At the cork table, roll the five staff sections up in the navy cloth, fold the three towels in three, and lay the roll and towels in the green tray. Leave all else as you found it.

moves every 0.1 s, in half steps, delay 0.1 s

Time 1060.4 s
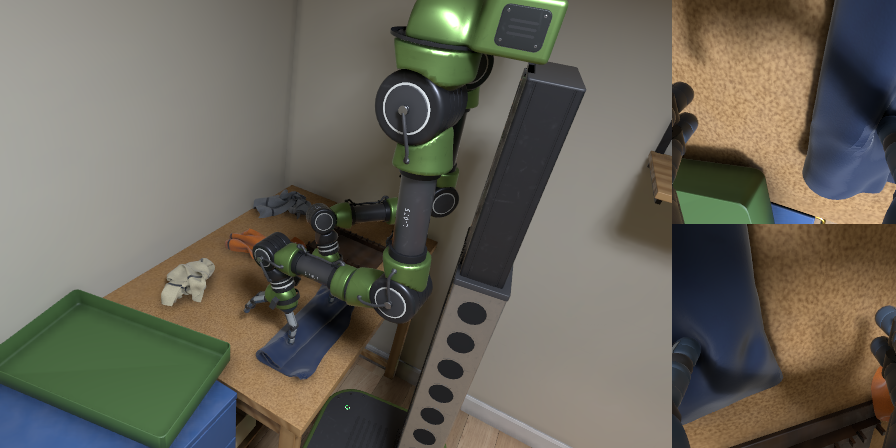C531 R507717514475596514418471549123t500430645i512570647m488570647e589642535 L479718472476596514582528451126t500576643i512431646m488430646e547642424

R476504516 L479504513t500490504
R476504513 L479504513t500491503
R475504514 L479506513t500491503
R476504516 L479506513
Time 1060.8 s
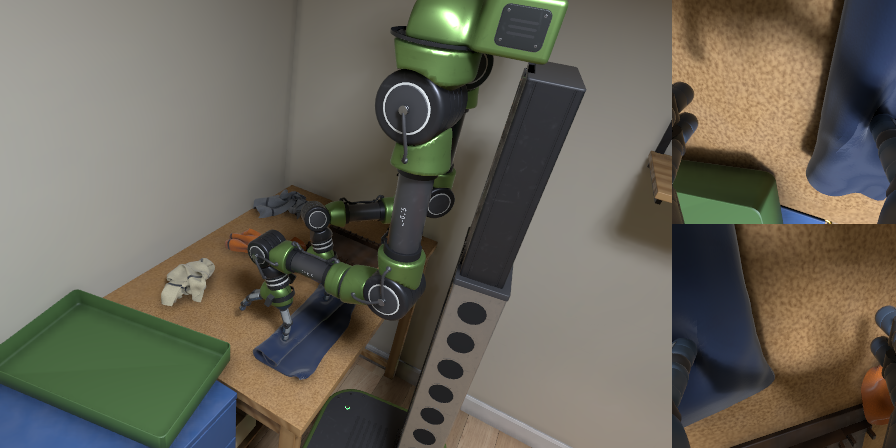C531 R503717516475596514418471549125t500428645i512570647m488570647e586642534 L476718474476596514582528451124t500571646i512431646m488430646e544642426

R477502514 L480504511
R477502514 L479502513t500494502
R477502514 L479504513
R477502514 L479504513
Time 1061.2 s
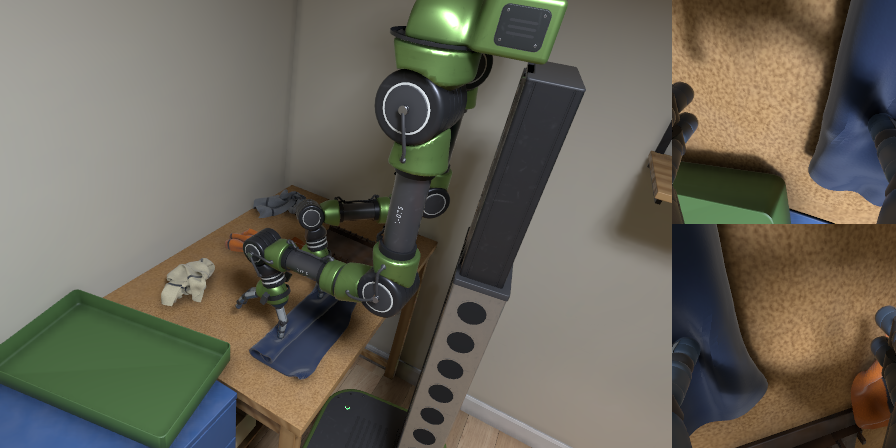C531 R499718519475596515418471549124t500429646i512570647m488570647e582642533 L473718475476596514583528451123t500571646i512431646m488430646e541642428

R475502514t500502500 L479506513
R476504513t500502500 L479506513
R480504511 L480506511
R486504509 L483506509t500490503
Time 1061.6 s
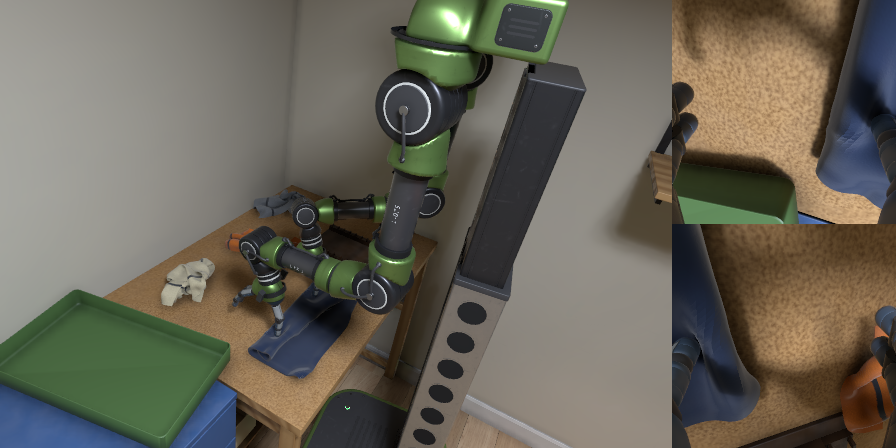C531 R495718521475596515418471549124t500429645i512570647m488570647e578642532 L470718477477596513583527451126t500573645i512431646m488430646e538642431

R489502506
R494502503 L492506503
Lt500490503
Rt500501501 Lt500491503
